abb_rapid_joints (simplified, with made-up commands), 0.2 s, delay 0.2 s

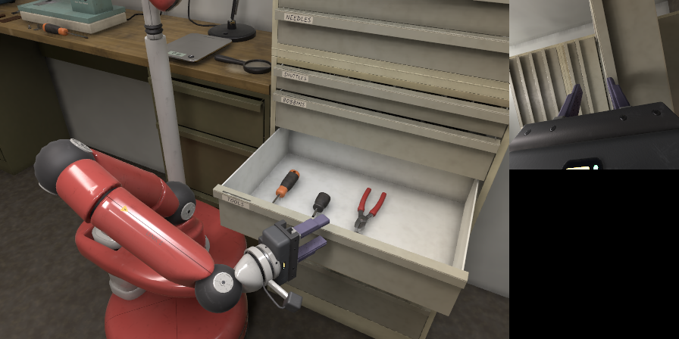R joints -82 -41 -100 116 -122 -64 -29, 485 -64 760, 44 90 0, 0 0 -100, 46. Torso joints 170. Camera 645 -598 1301, -40 71 -59, 87 49 -1
MoveAbsJ [-82.2,-41.1,-100.1,116.0,-122.4,-64.1,-28.8], v10, fine, tool0;
g_MoveTo 46.3;
Set_torso [169.6];

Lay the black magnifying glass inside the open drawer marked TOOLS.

MoveAbsJ [-82.3,-41.3,-100.3,116.3,-122.5,-63.9,-29.2], v10, fine, tool0;
Set_torso [181.6];
